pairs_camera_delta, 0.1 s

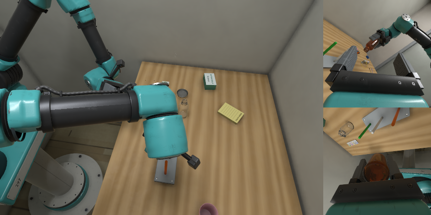R -6 94 573, -8 17 98, -43 88 -19, 47. L -133 -46 677, 72 36 -60, -61 -10 -79, 94. Camera 780, 1 -60 -80

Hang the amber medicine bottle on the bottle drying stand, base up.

R: position x=+4 y=+3 z=-3 rotation rx=-8.3 ry=+3.5 rz=-3.3 grip=-10
